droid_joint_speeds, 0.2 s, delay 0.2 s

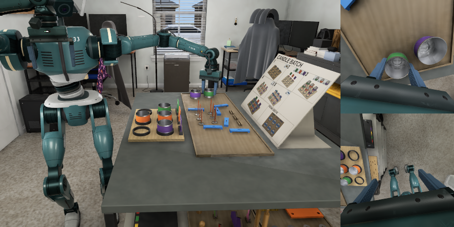R joints 120 13 -91 85 -61 98 -106, 416 1 275, 0 0 -100, 0 -100 0, 110. L joints 75 111 -91 73 -80 78 -85, 170 726 34, -1 -1 -100, -72 -70 1, 56. Torso joints 365. Base. Camera 1312 128 430, -88 28 -38, 31 95 0

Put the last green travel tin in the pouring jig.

[0.00, 0.00, 0.00, 0.00, 0.00, 0.00, 0.00, 0.00, -0.06, 0.06, 0.31, 0.05, -0.06, 0.26, 0.03, 0.57, 0.000, 0.000, 0.000, 0.00]
